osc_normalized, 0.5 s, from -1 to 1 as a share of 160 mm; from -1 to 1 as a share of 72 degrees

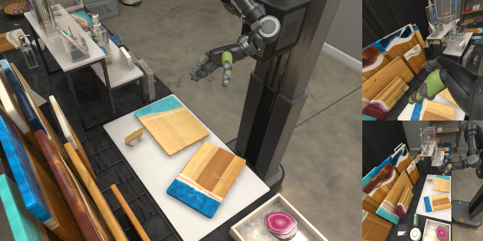R 416 111 405, 74 41 -54, 38 -91 -17, 83, tips 16 -2 113, 25 100 110, 7 102 114, -11 102 110, -29 98 91. Camera 884 635 961, -40 -56 -72, -82 57 1

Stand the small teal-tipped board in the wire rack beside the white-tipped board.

[0.133, -0.579, -0.511, -0.043, 0.202, -0.062, -1.00, 0.000, 0.000, 0.000, 0.000, 0.000, 0.000, 0.000, 0.000, 0.000, 0.000, 0.000, 0.000, 0.000, 0.000, 0.000]
